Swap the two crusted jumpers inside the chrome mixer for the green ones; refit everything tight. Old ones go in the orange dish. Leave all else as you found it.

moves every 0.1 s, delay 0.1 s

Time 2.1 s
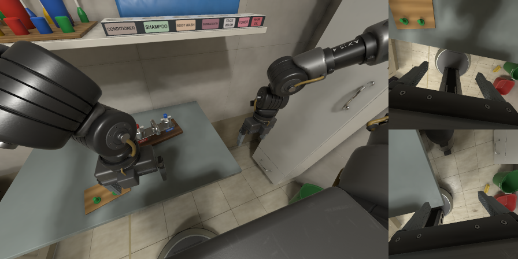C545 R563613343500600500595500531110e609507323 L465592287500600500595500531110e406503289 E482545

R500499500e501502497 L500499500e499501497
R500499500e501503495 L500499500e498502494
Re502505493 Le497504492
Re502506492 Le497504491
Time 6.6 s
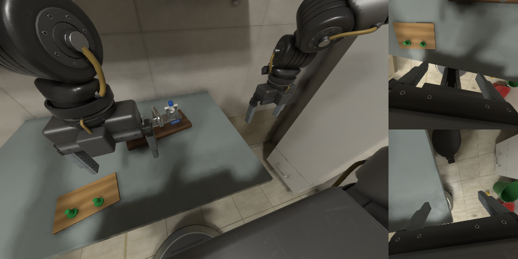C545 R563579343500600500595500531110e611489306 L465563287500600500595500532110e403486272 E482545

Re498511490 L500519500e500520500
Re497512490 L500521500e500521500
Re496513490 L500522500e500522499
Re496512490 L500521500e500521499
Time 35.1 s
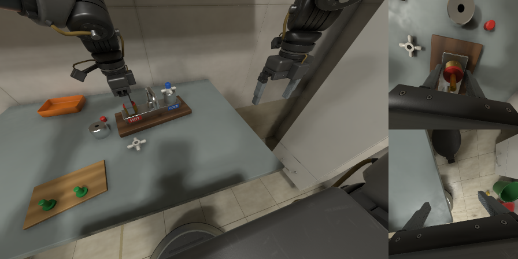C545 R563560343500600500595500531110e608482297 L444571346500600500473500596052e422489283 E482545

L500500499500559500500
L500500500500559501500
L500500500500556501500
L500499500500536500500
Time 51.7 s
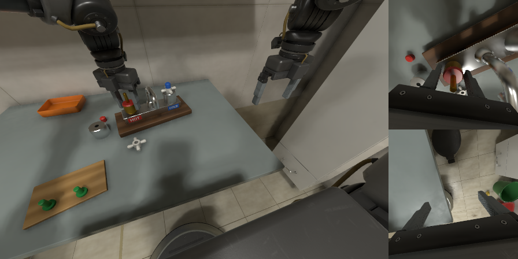C545 R563560343500600500595500531110e608482297 L444570346500600500596500473051e419494286 E482545

L500499499500559500500
L500500500501559500500
L500500500501560500500e502497497
L500500500500559500500e500501500
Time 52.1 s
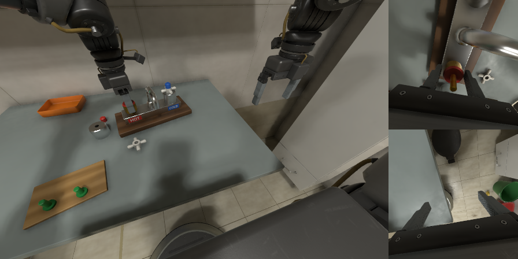C545 R563560343500600500595500531110e608482297 L444570346500600500545500411051e422490283 E482545

L500500500500559500500
L500500500500559500500e501499499
L500499499501560500500e500500500
L500500500501560500500e499501501
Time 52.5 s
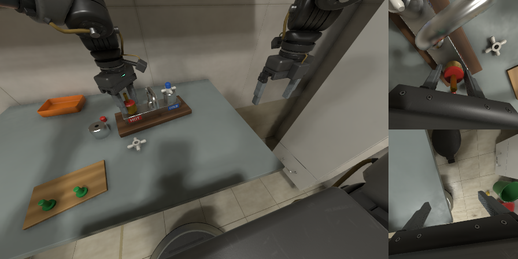C545 R563560343500600500595500531110e608482297 L444570346500600500465500406051e423489283 E482545

L499500500500559500500e500500501
L499500500500559500500e501500501
L500500500500559500500e501500500
L500500500501559500500e500500499
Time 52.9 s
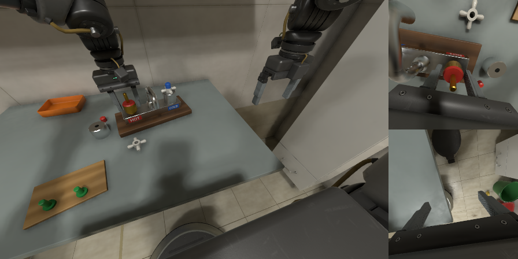C545 R563560343500600500595500531110e608482297 L444570346500600500407500464051e422489283 E482545

L500499500501559500500e500499500
L500499500501559500500e499500500
L500500500500559500500e500500500
L500501500500558500500e501500500
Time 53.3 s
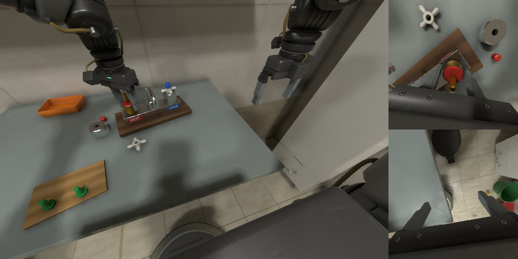C545 R563560343500600500595500531110e608482297 L444570346500600500411500545051e422489283 E482545

L500500500500559500500e501500500
L500499499501560500500e500500500
L500500500501559500500e499501500
L500500500500555500500e501499500
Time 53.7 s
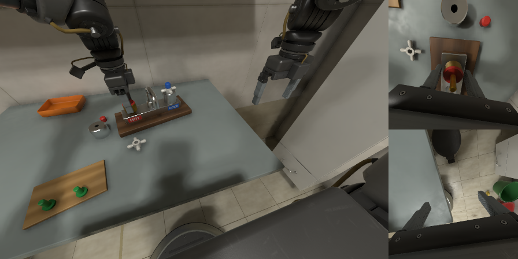C545 R563560343500600500595500531110e607482297 L444570346500600500473500596051e423489283 E482545

L500500500500536500500
hold
hold
L499500500500500500476
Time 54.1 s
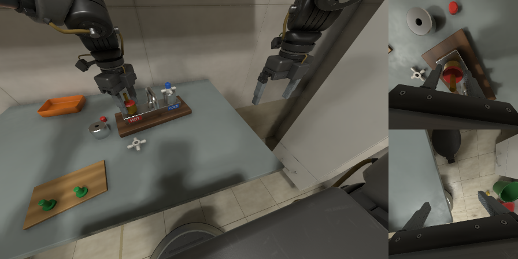C545 R563560343500600500595500531110e608482297 L444570346500600500526500597051e423489282 E482545

hold
L500500500
hold
hold
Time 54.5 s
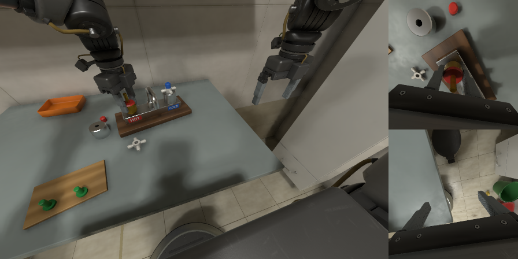C545 R563560343500600500595500531110e608482297 L443570346500600500526500597041e423489283 E482545

hold
L501500500500477500500
L501500500500453500500
L501500500500441500500
L501500500500440500500
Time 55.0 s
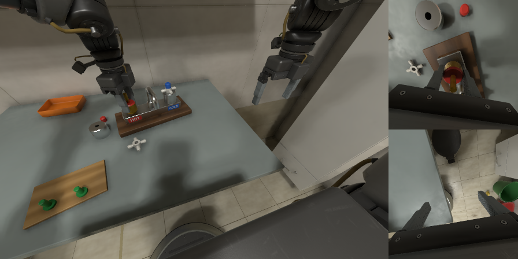C545 R563560343500600500595500531110e608482297 L444570346500600500496500600041e422490284 E482545

L501500500500440500500
L500500500500439500500e495509506
L500500501500440499500e498505504
L500500501500440499500e500502502
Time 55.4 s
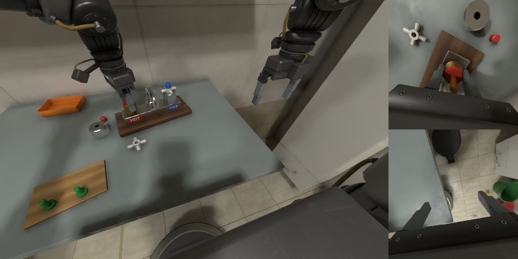C545 R563560343500600500595500531110e608482297 L444570346500600500423500564041e419494286 E482545

L500500501500439499500e500500501
L500500501500440499500e500500500
L500500501500440499500e499500500
L500500501500439499500e499501501
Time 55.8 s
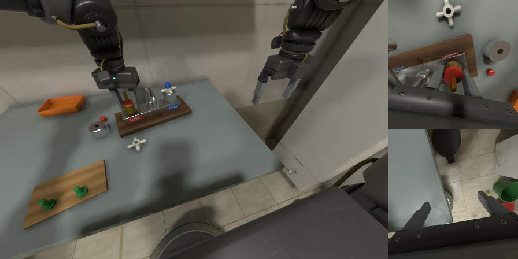C545 R563560343500600500595500531110e607482297 L444570346499600500401499487041e419494287 E482545

L500500501500440499500e499500500
L499499501500440499500e499499499
L499499501500440499500e498500499
L499499501500440499500e497500500
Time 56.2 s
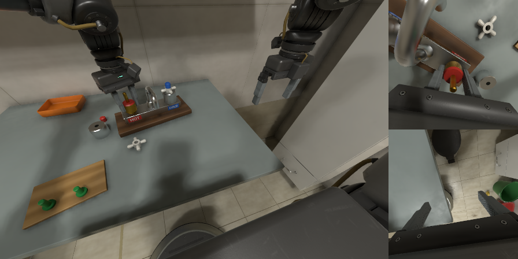C545 R563560343500600500595500531110e607482297 L444570346499600500443499418041e419494286 E482545

L499499501500440499500e498501500
L499498500500440500500e498501500
L499498500500440500500e499500500
L499498500500440500500e499498499
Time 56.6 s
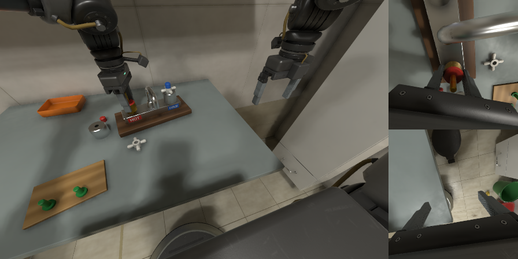C545 R563560343500600500595500531110e607482297 L444570346500600500523500403041e419494287 E482545

L499497500500440500500e501498498
L499497500500441500500e501499499
L499497500500440500500e501499499
L499497499500444500500e500499500
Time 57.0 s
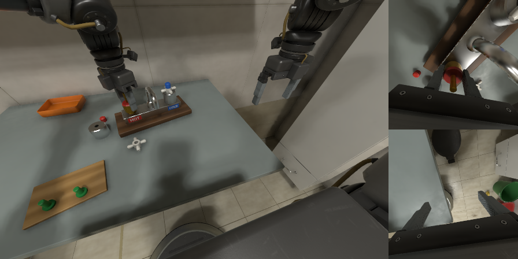C545 R563560343500600500595500531110e608482297 L444570346500600500588500452041e419494286 E482545

L500498499500464500500
L500499500500485500500
hold
hold
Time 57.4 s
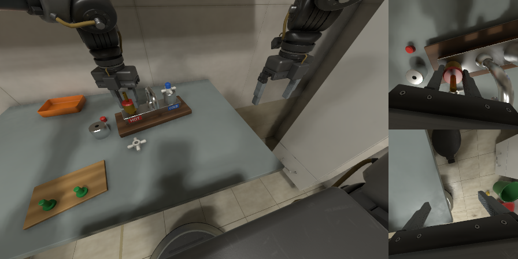C545 R563560343500600500595500531110e608482297 L444569346500600500600500504041e419495287 E482545

hold
L500487499
L499477498
L495481492
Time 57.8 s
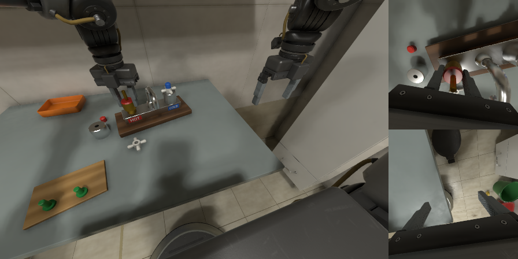C546 R563560343500600500595500531110e608482297 L444566346500600500600500503041e419494286 E482545

L490495483
L480508469e459495481
L472514457e446498474
L468514450e441500469
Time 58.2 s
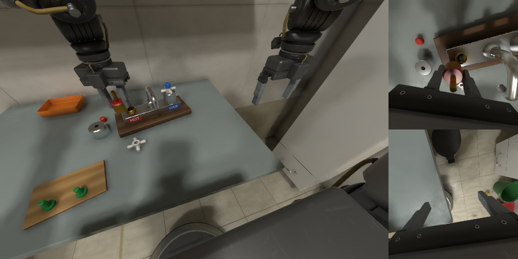C546 R563560343500600500595500531110e608482297 L438565337499600501600501503041e412490281 E482545

L468512449e445503467
L469513450e450505467
L470518451e454509468
L476526462e464514479
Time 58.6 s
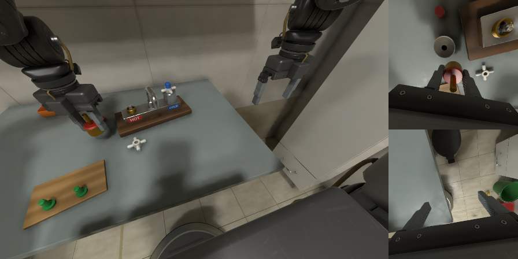C545 R563560343500600500595500531110e608482297 L424572314500600501600500503041e385492265 E482545

L484533474e473518491
L492530488e485516501
L498521496e493511505
L500511500e498506504
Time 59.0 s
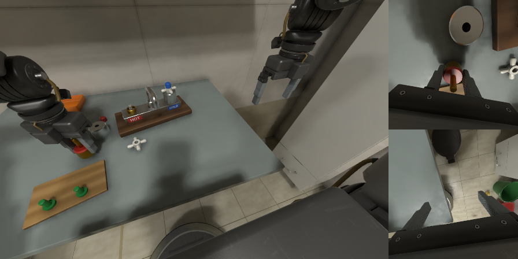C545 R563560343500600500595500531110e608482297 L419583307500600500600500503041e378498263 E482545

L501505500500500500517
L500503500
hold
hold
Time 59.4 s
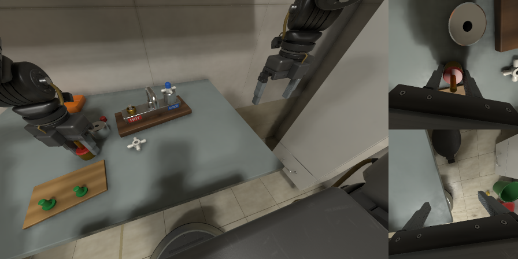C545 R563560343500600500595500531110e608482297 L419584307500600500600500503051e377499264 E482545

hold
hold
hold
hold
L500485500
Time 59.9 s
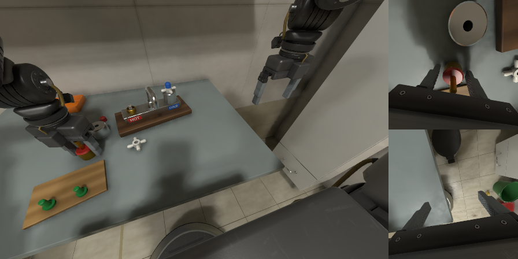C545 R563560343500600500595500531110e607482297 L419585307500600500600500503058e377499264 E482545

L500470500
L502457501e512475484
L503454503500502500500e521468482
L508457513500507500500e529469491
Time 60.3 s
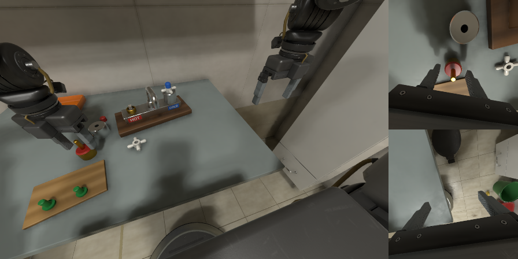C545 R563560343500600500595500531110e608482297 L420575308500600500600500503058e380494260 E482545

L514466522500512500500e533477505
L519477531500516500500
L522486535500519500468
L523494536500520500500
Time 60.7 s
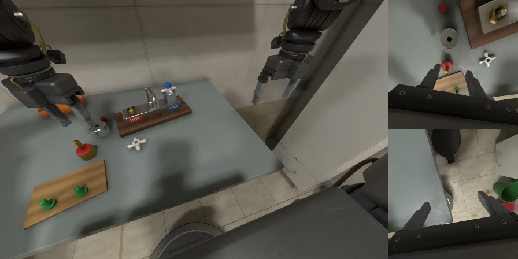C545 R563560343500600500595500531110e608482297 L425560316500600500599500488058e392484260 E482545

L523500536500520500500
L523506536500519500500
L523510537500519500500
L522512536501519500500
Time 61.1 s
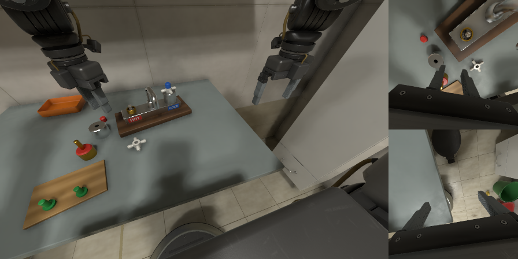C545 R563560343500600500595500531110e608482297 L434560330500600499592500462030e407484272 E482545

L521512534501518500500
L517511526501515500500
L511510517501510501500
L505506509
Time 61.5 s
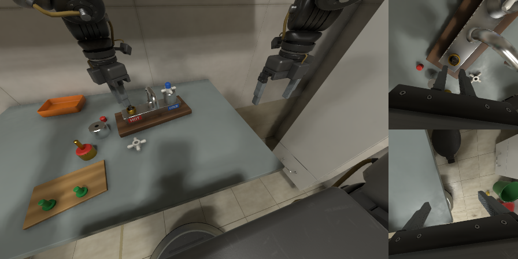C545 R563560343500600500595500531110e607482297 L443565344500600499579500439026e421490283 E482545

L501502503500501500500
hold
hold
L500503499e498499498
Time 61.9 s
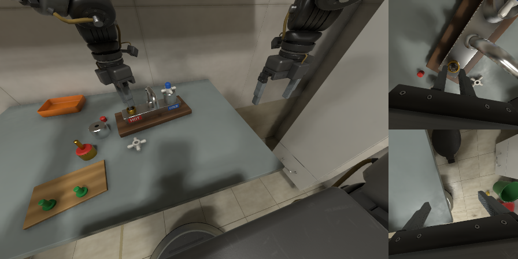C545 R563560343500600500595500531110e608482297 L444566346500600499577500437026e423490284 E482545

L500507499e496500499
L500509499e495502501
L500509500e496504502
L500506500
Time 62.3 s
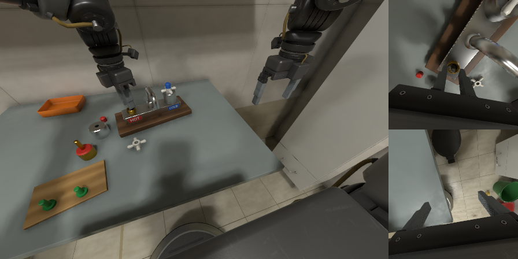C545 R563560343500600500595500531110e608482297 L444568346500600500578500437026e422491284 E482545

L500503500
hold
hold
L500500500500500500474
hold
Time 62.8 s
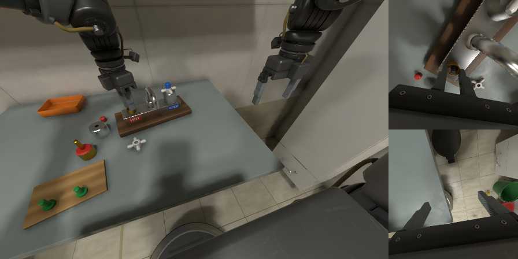C545 R563560343500600500595500531110e608482297 L444570346500600500578500437026e421491285 E482545

hold
hold
hold
hold
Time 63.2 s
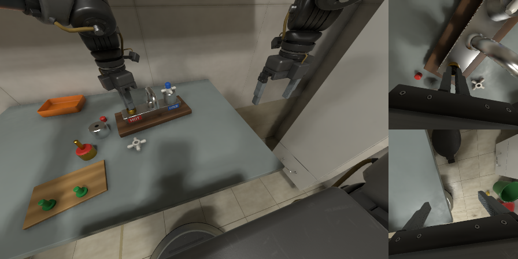C545 R563560343500600500595500531110e608482297 L444570346500600500578500437010e421491285 E482545

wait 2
L500487500
L500475500
L500468500
L500471499
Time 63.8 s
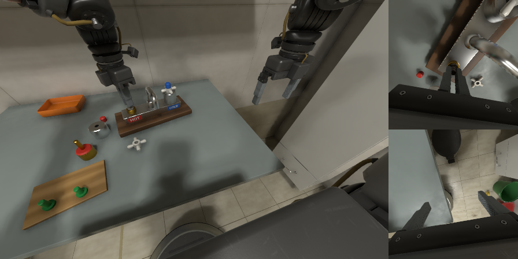C545 R563560343500600500595500531110e608482297 L444565346500600500578500437010e423489283 E482545

L500481500
L499493500500500500500
hold
hold
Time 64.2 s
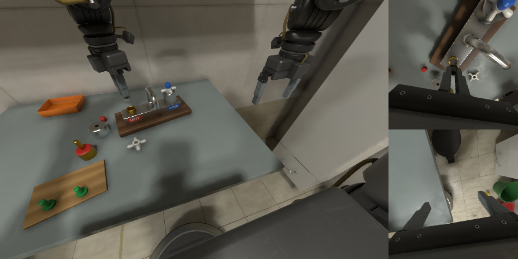C545 R563560343500600500595500531110e607482297 L444557346500600500578500437010e427486281 E482545

hold
B496500500
B484500500
B470500500
